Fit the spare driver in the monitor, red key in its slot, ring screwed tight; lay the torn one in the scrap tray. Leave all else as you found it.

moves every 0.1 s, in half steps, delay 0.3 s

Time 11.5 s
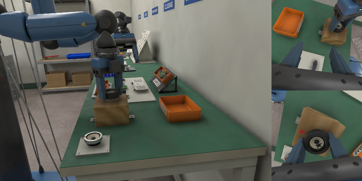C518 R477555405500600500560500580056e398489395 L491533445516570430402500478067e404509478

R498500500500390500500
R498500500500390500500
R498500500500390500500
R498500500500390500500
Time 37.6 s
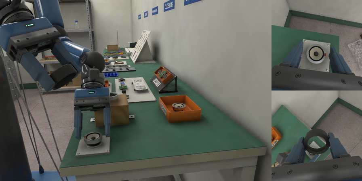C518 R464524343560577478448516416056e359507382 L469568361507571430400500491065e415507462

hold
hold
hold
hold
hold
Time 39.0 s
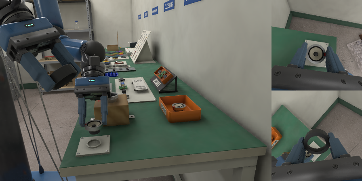C518 R464524343560577478448516416056e359507382 L470557368507571430400500491046e411508468

L517454584
L515458584
L515474577
L514494565
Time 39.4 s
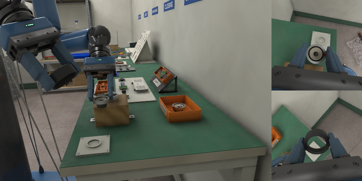C518 R464524343560577478448516416056e359507382 L474545388507571430400500491046e405509475

L509514541
L504524517
L501516502
L500504500
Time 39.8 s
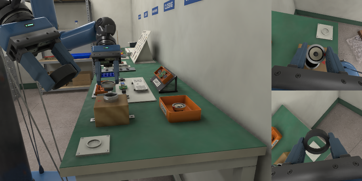C518 R464524343560577478448516416056e359507382 L477542401507571430400500491046e402509478

L500500500
hold
L500502500
L500512500
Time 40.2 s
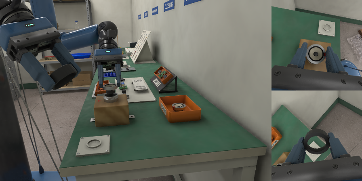C518 R464524343560577478448516416056e359507382 L477545402507571430400500491046e401509478

L500524500
L498526500500498500500
L498522501500498500516
L500512502
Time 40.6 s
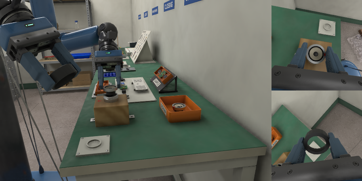C518 R464524343560577478448516416056e359507382 L477548402507571430400500491046e401509478

hold
L500502500
hold
hold
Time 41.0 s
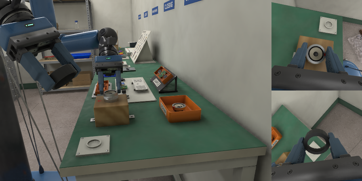C518 R464524343560577478448516416056e359507382 L477550402507571430400500490046e401509478

hold
hold
R503504515499496506500 L500480500
R506512534499492512500 L501464506
R512518556498490518500 L511456531500494500500
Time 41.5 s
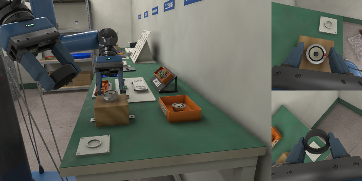C518 R464524343560577478448516416056e359507382 L477551402507571430400500490062e401509478

R516524572498486524500 L521456560500486500500
R519528585500482529500 L528464582501482502500
R518530590501480531500 L533474596501480502500
R518530590501478533500 L536478601500478500500
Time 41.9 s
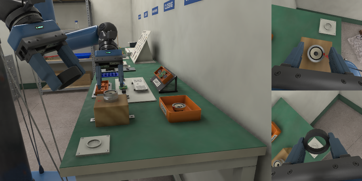C518 R466527352553582480452510413056e363506383 L479543407510571430401501487062e399509479

R520530591503478531500 L535478598500478498500
R518528590503478530500 L532480592500480500500
R518528590505478530500 L528482582500484500500
R518528590507478530500 L522486563500488500500
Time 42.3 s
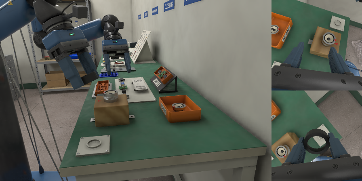C518 R470534371535593487465500406056e375503386 L486537428520571433404500471062e396509478

R518528590508478528500 L515492540500490500500
R517532584507478524500 L508496520
R516534573508480520500
R508534545505488513500
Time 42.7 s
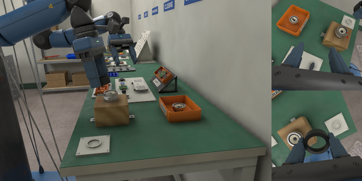C518 R474540391514599495482497402056e389496391 L491534444527571435408500461062e397509477

R502530519503496507500
R499520506
hold
R500500500
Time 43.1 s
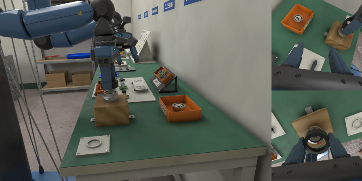C518 R477548404500600499494499400056e397490395 L492533446528571436409500460062e397509477

L500500500
R500500500
R500508498
R502516499
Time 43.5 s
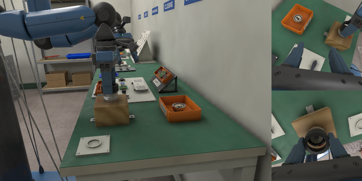C518 R477549405500600500494500400056e397490395 L492533445528571436409500460062e397509477

R502520500
R500518500500504500500
R500510500500530500500
R500502500500562500500
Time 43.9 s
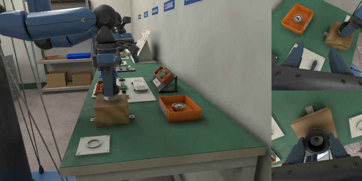C518 R477553405500600500494500400056e398489395 L492533445528571436409500460062e397509477

R500502500500588498500
R500502500500604500500
R500502500500610500500
R500502500500610498500
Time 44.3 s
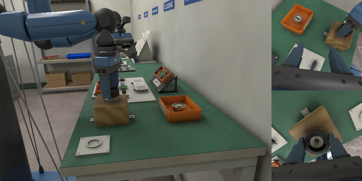C518 R477554405500600500445500416056e398489395 L492533445528571436409500460062e397509477

R500502500500610500500
R500502500500610500500
R502502500500610498500
R502502500500610500500
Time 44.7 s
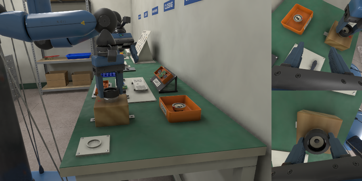C518 R477554405500600500403500474056e398489395 L492533445528571436409500460062e397509477

R502502500500610500500
R502502500500610498500
R502502500500610500500
R502502500500610500500
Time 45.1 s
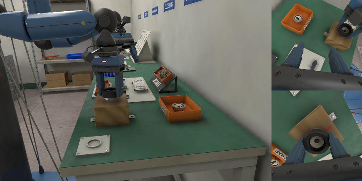C518 R477554405500600500416500554056e398489395 L492533445528571436409500460062e397509477

R502502500500610500500
R502502500500610500500
R502502500500610500500
R502502500500612500500
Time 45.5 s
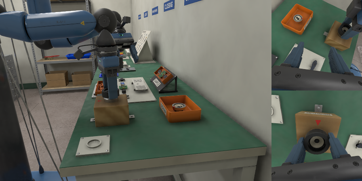C518 R477554405500600500483500599056e398489395 L492533445528571436409500460062e397509477

R502502499500612500500
R502502499500610500500
R502502499500610500500
R502502499500610500500
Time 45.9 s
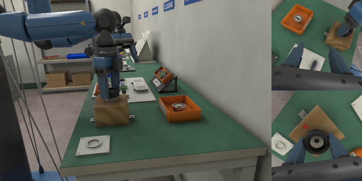C518 R477554405500600500562500578056e398489395 L492533445528571436409500460062e397509477

R502502499500610500500
R502500499500610500500
R502500499500610500500
R500500498500610500500
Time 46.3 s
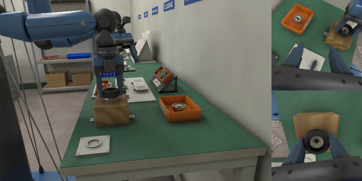C518 R477554405500600500600500507056e398489395 L492533445528571436409500460062e397509477

R500500498500610500500
R500500498500606500500
R500500500500586500500
R500500500500560500510
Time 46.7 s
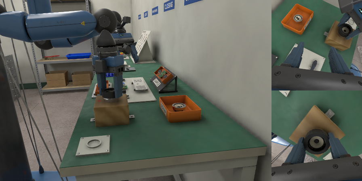C518 R477554405500600500572500431056e398489395 L492533445528571436409500460062e397509477

R500500500500534500500
R500500500500508500500
R500500500500470500500
R500500500500436500500
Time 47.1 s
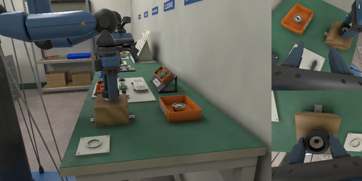C518 R477554405500600500532500405063e398489395 L492533445528571436409500460062e397509477

R500500500500410500500
R500500500500396500500
R500498500500392500500
R500498500500390500500
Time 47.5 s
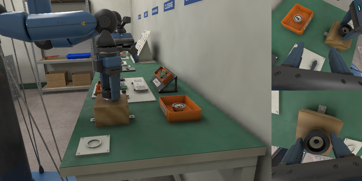C518 R477554405500600500568500426066e398489395 L492533445528571436409500460062e397509477

R498500500500390500500
R498500500500390500500
R500500500500390500500
R500500500500390500500
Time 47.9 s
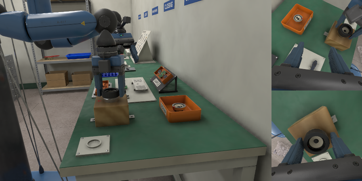C518 R477554405500600500600500500066e398490395 L492533445528571436409500460062e397509477

R500500500500390500500
R500500500500390500500
R500500500500390500500
R500498500500390500500
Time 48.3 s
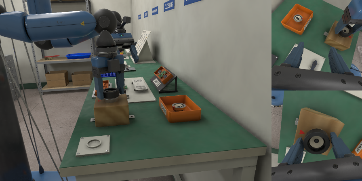C518 R477554405500600500567500574066e398490395 L492533445528571436409500460062e397509477

R498498500500390500500
R500500500498390500500
R500500500498390500500
R500498502500390500500
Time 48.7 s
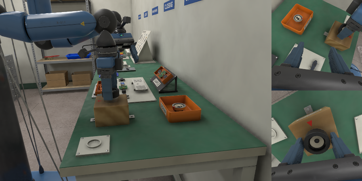C518 R477554405500600501490499600066e398490395 L492533445528571436409500460062e397509477

R498500500500390500500
R498500500500390500500
R500500500500390500500
R500498500498390500500
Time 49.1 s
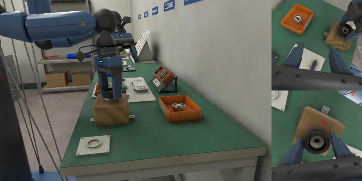C518 R477554405500600500420500560066e397490395 L492533445528571436409500460062e397509477

R500500500498390500500
R500500502500390500500
R500498500500390500500
R500498500500390500500
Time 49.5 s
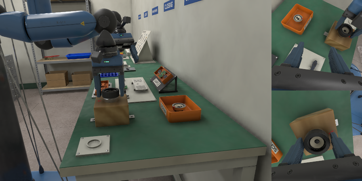C518 R477554405500600500402500481066e398490395 L492533445528571436409500460062e397509477

R498500500500390500500
R498500500500394500500
R500500500500414500500
R500500500500440500500
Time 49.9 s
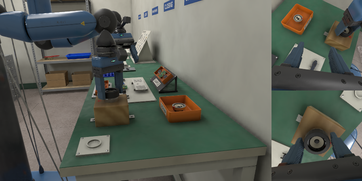C518 R477554405500600500449500414066e398490395 L492533445528571436409500460062e397509477

R500500500500468500500
hold
hold
R500498500500502500476
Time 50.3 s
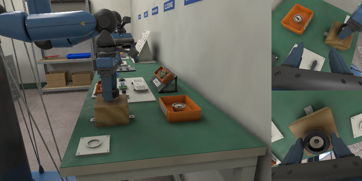C518 R477554405500600500495500400066e398490395 L492533445528571436409500460062e397509477

hold
hold
hold
hold
hold
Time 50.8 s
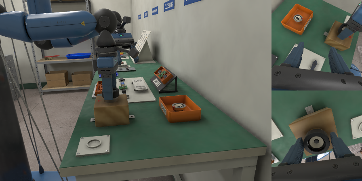C518 R477554405500600500494500400065e398489395 L492533445528571436409500460062e397509477

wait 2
R500500500500530500500
R500500500500566500500
R500500500500590500500
R498500500500602500500
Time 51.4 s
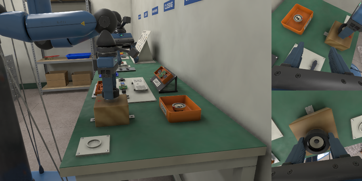C518 R477554405500600500491500400056e398489395 L492533445528571436409500460062e397509477

R498500500500608500500
R500500500500610500500
R500500500500610500500
R500500500500610500500
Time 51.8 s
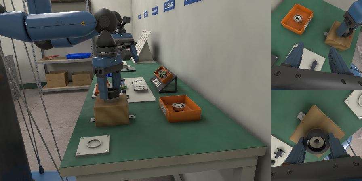C518 R477554405500600500429500429056e398490395 L492533445528571436409500460062e397509477

R500500500500610500500
R500500500500610500500
R500500500500610500500
R500500500500610500500
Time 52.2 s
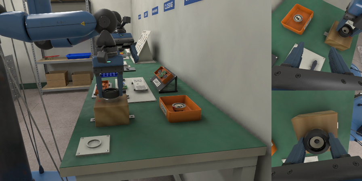C518 R477554405500600500400500505056e398490395 L492533445528571436409500460062e397509477

R500500500500612500500
R500500500500612500500
R500500500500610500500
R500500500500610500500
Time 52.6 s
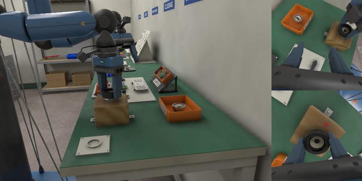C518 R477554405500600500436500577056e398490395 L492533445528571436409500460062e397509477

R500500500500610500500
R500500500500610500500
R500500500500610500500
R500500500500610500500
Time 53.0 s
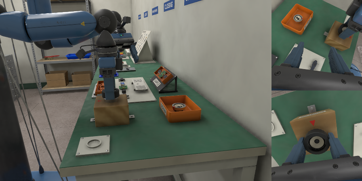C518 R477554405500600500515500599056e398489395 L492533445528571436409500460062e397509477

R500500500500610500500
R500500500500610500500
R500500500500610500500
R500500500500610500500
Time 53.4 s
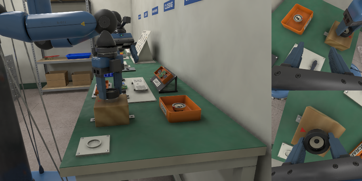C518 R477554405500600500583500556056e398489395 L492533445528571436409500460062e397509477

R500500500500610500500
R500500500500612500500
R500500500500610500500
R500500500500606500500
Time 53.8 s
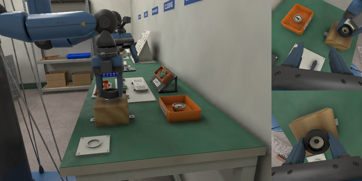C518 R477554405500600500597500476056e398489395 L492533445528571436409500460062e397509477

R500500500500586500500
R498500500500560500510
R498500500500532500500
R498500500500508500500
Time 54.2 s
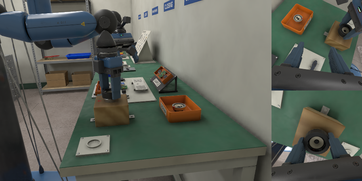C518 R477555405500600500550500414056e398489395 L492533445528571436409500460062e397509477

R500500500500472500500
R500500500500436500500
R500498500500410500500
R500500500500396500500
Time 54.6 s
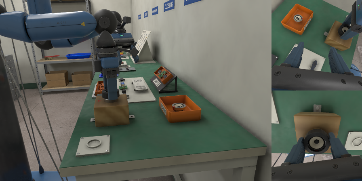C518 R477555405500600500535500406066e398490395 L492533445528571436409500460062e397509477

R500500500500392500500
R500500500500390500500
R500498500500390500500
R500498500500390500500
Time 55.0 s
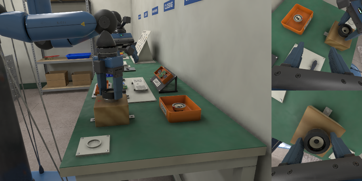C518 R477555405500600500587500450066e398489395 L492533445528571436409500460062e397509477

R500500500500390500500
R500500500500390500500
R498500500500390500500
R498500500500390500500
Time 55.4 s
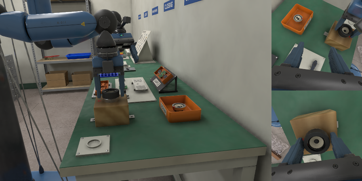C518 R477555405500600500595500531066e398489395 L492533445528571436409500460062e397509477

R500500500500390500500
R500498500500390500500
R500498500500390500500
R500500500500390500500
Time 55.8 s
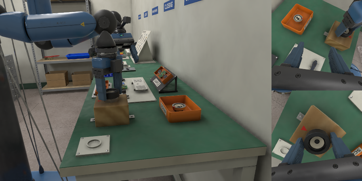C518 R477555405500600500541500591066e398490395 L492533445528571436409500460062e397509477

R500500500500390500500
R500500500500390500500
R500500500500390500500
R500498500498390500500
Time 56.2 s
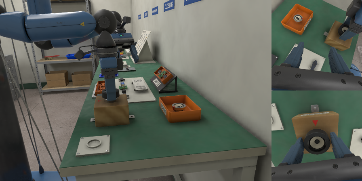C518 R477555405500600500460500592066e398490395 L492533445528571436409500460062e397509477

R500498500498390500500
R498500501500390500500
R498500501500390500500
R500500500500390500500
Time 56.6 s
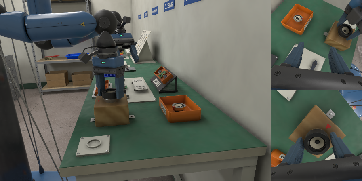C518 R477555405500600500405500532066e398490395 L492533445528571436409500460062e397509477

R500500500500390500500
R500498500500390500500
R500498500500390500500
R500500500500394500500
